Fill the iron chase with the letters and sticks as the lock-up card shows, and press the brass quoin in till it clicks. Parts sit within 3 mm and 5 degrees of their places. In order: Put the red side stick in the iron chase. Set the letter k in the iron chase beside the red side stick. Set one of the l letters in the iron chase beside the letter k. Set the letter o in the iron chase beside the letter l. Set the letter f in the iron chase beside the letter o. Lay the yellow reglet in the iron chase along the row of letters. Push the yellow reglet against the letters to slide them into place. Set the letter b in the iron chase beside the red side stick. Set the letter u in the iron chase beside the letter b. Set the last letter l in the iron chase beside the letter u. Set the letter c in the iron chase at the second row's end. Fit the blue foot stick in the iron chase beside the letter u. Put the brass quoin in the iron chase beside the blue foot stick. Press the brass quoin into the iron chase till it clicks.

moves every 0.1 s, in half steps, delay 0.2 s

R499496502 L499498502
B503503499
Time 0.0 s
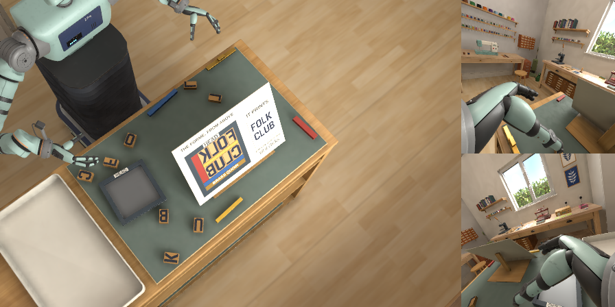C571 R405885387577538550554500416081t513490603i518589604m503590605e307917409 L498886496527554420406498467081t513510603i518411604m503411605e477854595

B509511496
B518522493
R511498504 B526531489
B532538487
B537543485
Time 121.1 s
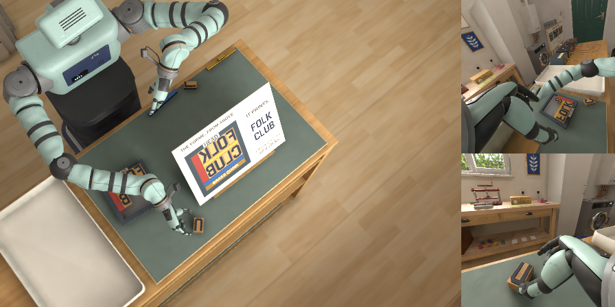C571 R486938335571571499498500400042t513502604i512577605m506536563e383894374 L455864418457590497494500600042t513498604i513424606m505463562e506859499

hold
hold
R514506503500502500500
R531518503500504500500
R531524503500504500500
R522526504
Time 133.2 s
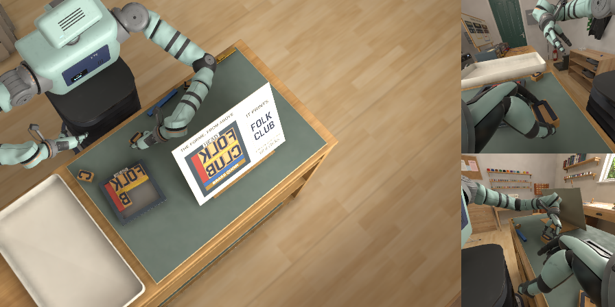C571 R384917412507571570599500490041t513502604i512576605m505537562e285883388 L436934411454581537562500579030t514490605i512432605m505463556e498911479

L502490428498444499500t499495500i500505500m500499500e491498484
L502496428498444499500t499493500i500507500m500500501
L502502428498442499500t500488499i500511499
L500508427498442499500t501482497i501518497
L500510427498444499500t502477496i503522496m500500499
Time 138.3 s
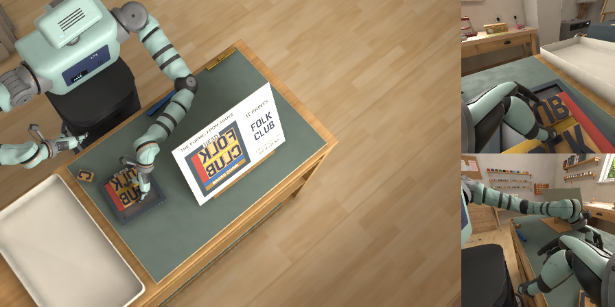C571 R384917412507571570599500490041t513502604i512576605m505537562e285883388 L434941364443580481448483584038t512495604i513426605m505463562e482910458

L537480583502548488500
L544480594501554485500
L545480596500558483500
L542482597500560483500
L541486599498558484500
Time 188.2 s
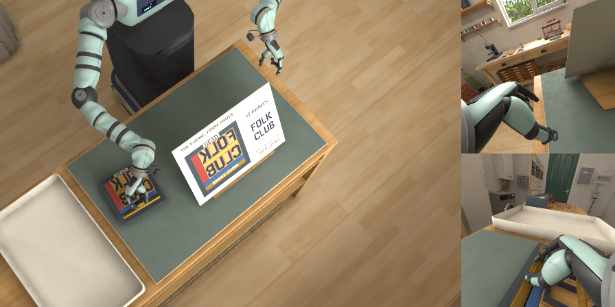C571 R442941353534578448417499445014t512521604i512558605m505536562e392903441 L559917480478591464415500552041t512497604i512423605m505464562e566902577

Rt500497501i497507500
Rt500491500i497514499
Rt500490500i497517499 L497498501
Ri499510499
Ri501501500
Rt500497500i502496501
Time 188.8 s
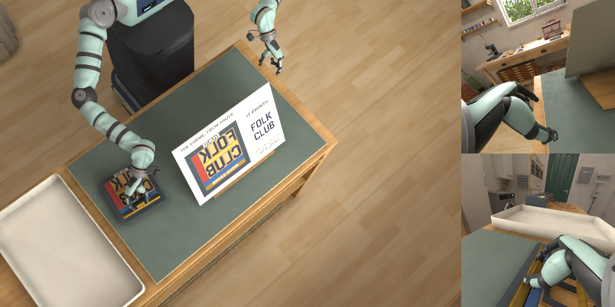C571 R441942353533579448416499445026t512514605i511569605m505536562e392903441 L559917480478591464415500552041t512497604i512423605m505464562e566902577

R500496504498500499500i502495501
R498498506490500492500t501500500
R495500507482502487500
R492504510477502483500t500501500
R493506512475500482500
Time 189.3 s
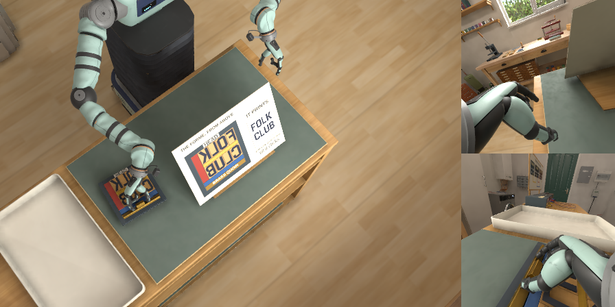C571 R441942354535576445416500445031t512509605i512569606m505536562e390904441 L559917480478591464415500552041t512497604i512423605m505464562e566902577

R494506511482500487500e484532513
R497506507488500491500e495534513
R498504506e502520507
hold
hold
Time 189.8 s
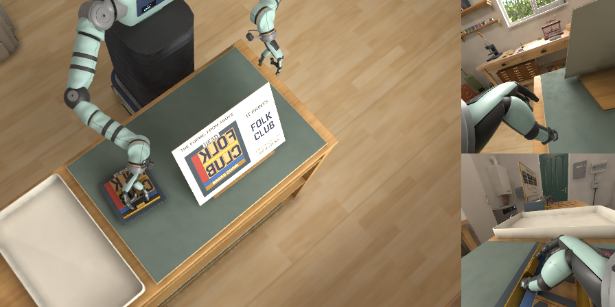C571 R440943355544560433416501446029t513510605i513568606m505536562e384910444 L559917480478591464415500552041t512497604i512423605m505464562e566902577

R499500502t500502500i500497500
Rt500508500i500492500
Rt501509499i501491499
Rt502529492i503472492m500500498
Rt505544479i507458478m500500497
Rt506545474i508457473
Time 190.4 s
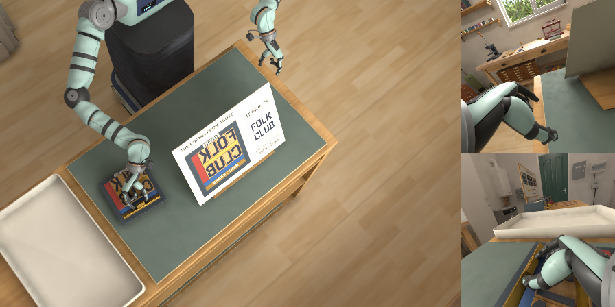C571 R440943355544559432416501446021t513516605i513563606m505536562e384911445 L559917480478591464415500552041t512497604i512423605m505464562e566902577

Rt506545474m500500497
Rt506543476i508459475m500500497
Rt504538481i506462480
Rt503532486i505467485m500500497
Rt502526490i504473490
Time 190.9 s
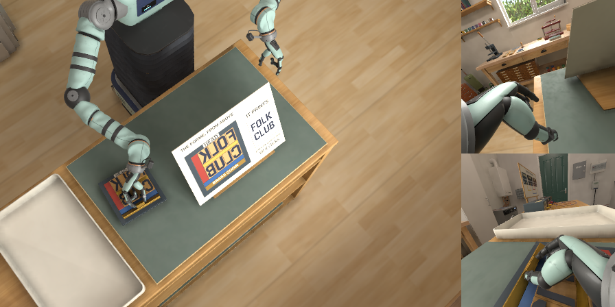C571 R440943355544559432416501446014t514521604i513559605m505537558e384911445 L559917480478591464415500552041t512497604i512423605m505464562e566902577

Rt501518494i502481494m500500497
Rt500511497i501487497
Rt500504499i502495499m500500498
R499496502502500501500t499498500i500500501m500501498
R500492500505500504500t500503500i501496500m500500501e513508499
R503486499514502509500t500511498i501489498m500500502e523506496
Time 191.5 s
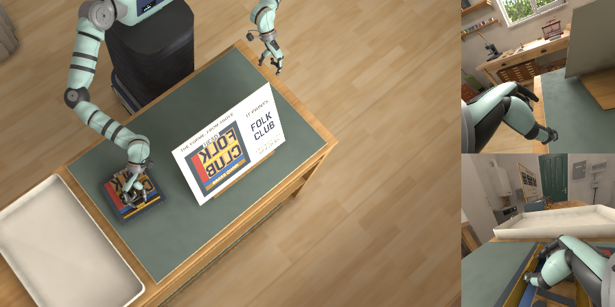C571 R440943355544559432416501446016t513519604i513559605m505537554e384911445 L559917480478591464415500552041t512497604i512423605m505464562e566902577

R504480495522502515500t502520495i503481494e534492489
R507478494533500521500t502517496i502485495m500501499
R507476492539500526500t502517496i502484495
R508478495538498525500t502519495i501483495
R507482498533498521500t503522494i502480494m500500499
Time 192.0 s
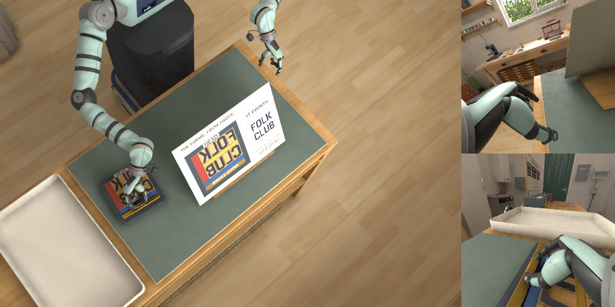C571 R441941354534577447415501447016t512519604i514558605m505537555e390910443 L559917480478591464415500552041t512497604i512423605m505464562e567902577

R503486503522500515500t503524492i503478492
R500490504512500507500i504477492m500500499
Rt503520494i503480494
Rt502518495i502482494
R499494504499502502500t503516496i502484495
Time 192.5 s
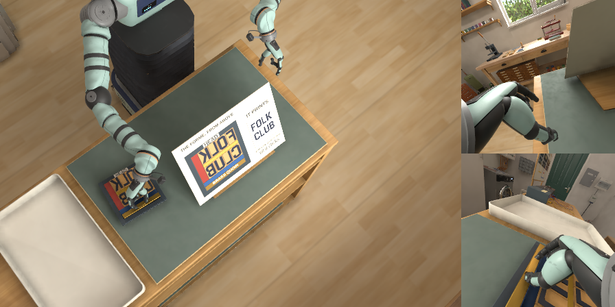C571 R442939353523591467416501446015t512520604i513559605m505538553e404903440 L559917480478591464415500552041t512497604i512423605m505464562e567902577

Rt502512497i501487497
Rt502509498i502490498
Rt501508498i500492498
Ri501492498
Rt501511497i501489497
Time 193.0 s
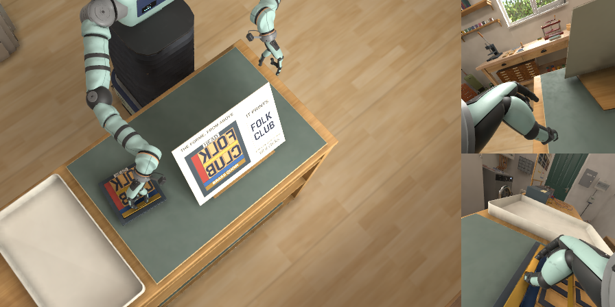C571 R442939353522592466416500446016t513520604i513559605m505538553e405903440 L559917480478591464415500552041t512497604i512423605m505464562e567902577

R499496504t502516496i503484496
R500500506498498499500t502521494i503479493
R502502507496496500500t502524493i503476492
R497500507t502524492
Ri504477492
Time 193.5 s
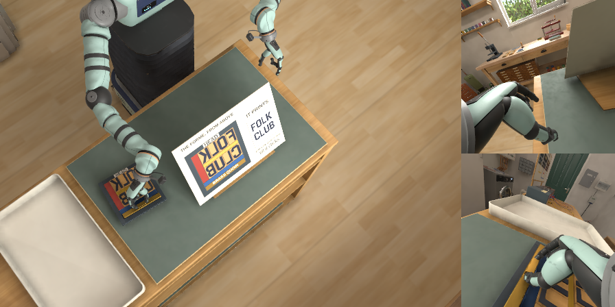C571 R442940354522591466416500446016t513520604i512559605m505538553e404903440 L559917480478591464415500552041t512497604i512423605m505464562e567902577

R496496505502500494500t502521494i504480494
R497498503505500491500t502517495i503483495
R499496504505500493500t501514496i502485496
R499494504t501511498i501489498
Rt501509498i501491498
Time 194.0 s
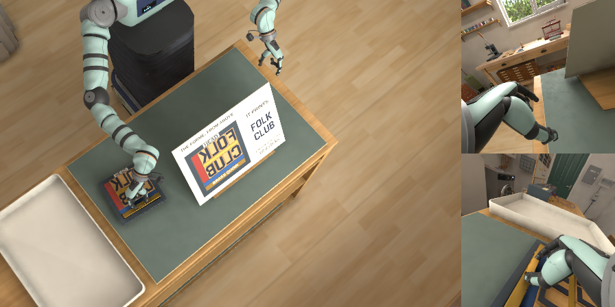C571 R441941354526591467416504445016t513520604i513559605m505538553e403904440 L559917480478591464415500552041t512497604i512423605m505464562e567902577

Rt501509498
Rt501507499i501492499
hold
Rt501510498i502490498
Rt501509498i502491498
